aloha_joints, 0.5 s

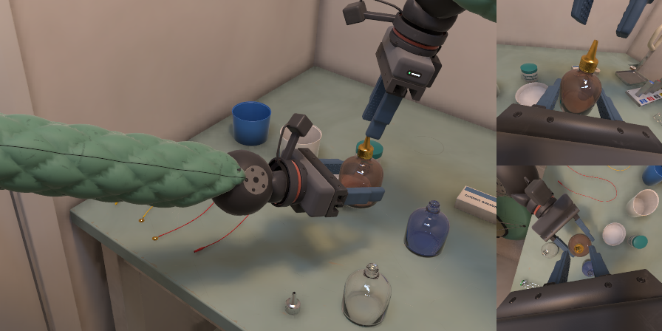R joints -10 109 -2 101 120 -67 117, 649 -660 236, 9 24 -97, 94 -35 -1, 36. L joints 88 -21 -112 68 137 8 141, 649 -657 132, 12 -96 -26, -99 -12 0, 62. Torso joints 650. Camera 37 -273 660, 77 -25 -59, -30 -95 3
[1.532, -0.364, -1.957, 1.185, 2.392, 0.134, 2.454, 0.56, -0.177, 1.907, -0.027, 1.766, 2.099, -1.178, 2.037, 0.33, 0.650]

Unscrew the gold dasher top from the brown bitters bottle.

[1.532, -0.363, -1.957, 1.186, 2.391, 0.135, 2.454, 0.48, -0.230, 1.882, -0.030, 1.777, 2.060, -1.116, 2.047, 0.33, 0.650]
